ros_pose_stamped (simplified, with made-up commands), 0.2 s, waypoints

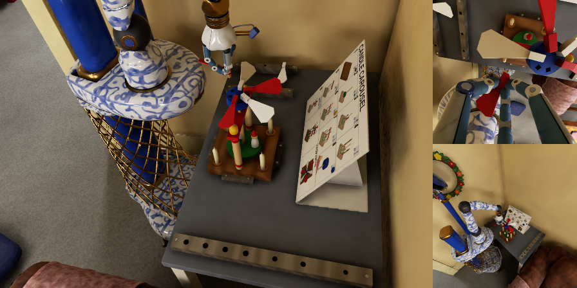R 352 26 1068, -6 1 -100, -5 -100 -1, 5, tips 0 -19 146, 6 3 146, -4 3 146. Base. Camera 839 -630 1694, -43 49 -75, 84 52 -14
pose: {position: {x: 0.3516, y: 0.0256, z: 1.0679}, orientation: {x: -0.999, y: 0.026, z: 0.031, w: 0.006}}
gripper: {position: 0.0049}
thumb: {thumb_x: 0.0000, thumb_y: -0.0192, thumb_z: 0.1460}
index: {index_x: 0.0062, index_y: 0.0034, index_z: 0.1459}
middle: {middle_x: -0.0041, middle_y: 0.0032, middle_z: 0.1458}
base: {forward: 0.0000, left: 0.0000, turn_left: 0.000}

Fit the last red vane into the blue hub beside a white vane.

pose: {position: {x: 0.3794, y: -0.0086, z: 1.0812}, orientation: {x: -0.993, y: 0.114, z: 0.039, w: 0.006}}
gripper: {position: 0.0106}
thumb: {thumb_x: 0.0000, thumb_y: -0.0001, thumb_z: 0.1362}
index: {index_x: -0.0167, index_y: -0.0096, index_z: 0.1281}
middle: {middle_x: 0.0177, middle_y: -0.0098, middle_z: 0.1279}
